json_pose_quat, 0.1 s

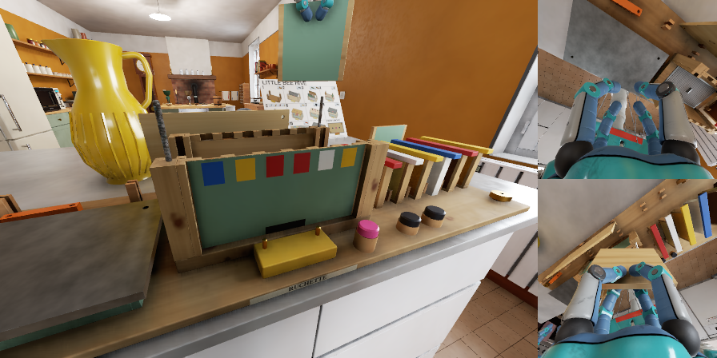R 528 -218 328, 1 -1 -100, -97 -25 -1, 10, tips 0 -11 122, 12 0 122, 0 13 123, -13 0 123. L 409 168 260, 1 0 -100, 97 -22 1, 30, tips 0 22 123, 22 0 123, 0 -22 123, -22 0 123. Base. Head -17 24. Camera 165 -27 209, 87 -27 -41, -30 -96 0
{"right": {"position": [0.528, -0.218, 0.328], "rotation": [0.001, 0.792, -0.610, 0.006], "gripper": 0.010, "thumb": [0.000, -0.011, 0.122], "index": [0.012, 0.000, 0.122], "middle": [0.000, 0.013, 0.123], "ring": [-0.013, 0.000, 0.123]}, "left": {"position": [0.409, 0.168, 0.260], "rotation": [0.001, 0.782, 0.623, 0.005], "gripper": 0.030, "thumb": [0.000, 0.022, 0.123], "index": [0.022, 0.000, 0.123], "middle": [0.000, -0.022, 0.123], "ring": [-0.022, 0.000, 0.123]}, "base": [0.000, 0.000, 0.000], "head": [-0.300, 0.419]}

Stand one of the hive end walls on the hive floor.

{"right": {"position": [0.505, -0.160, 0.330], "rotation": [-0.001, 0.709, -0.706, 0.000], "gripper": 0.001, "thumb": [0.000, 0.013, 0.104], "index": [-0.021, 0.000, 0.094], "middle": [0.000, -0.021, 0.093], "ring": [0.022, 0.000, 0.092]}, "left": {"position": [0.409, 0.168, 0.259]}, "head": [-0.298, 0.419]}
